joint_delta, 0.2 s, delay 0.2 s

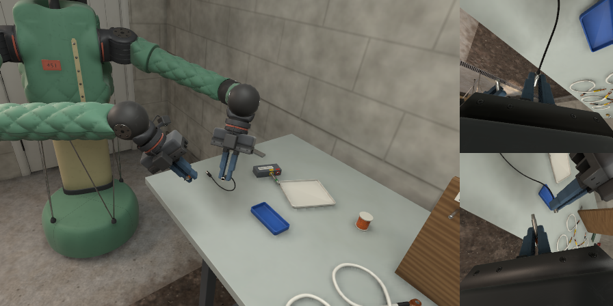R joints 84 6 -77 68 -90 57 -98, 937 287 174, 19 65 -74, 34 66 67, 7. L joints 69 49 -53 84 81 -83 -16, 946 383 162, 32 -31 -89, 70 72 0, 10. Torso joints 568. Camera 1514 79 616, -75 41 -51, 42 90 10

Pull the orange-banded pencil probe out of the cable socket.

R500500500499500500499493 L502491494488488498519490
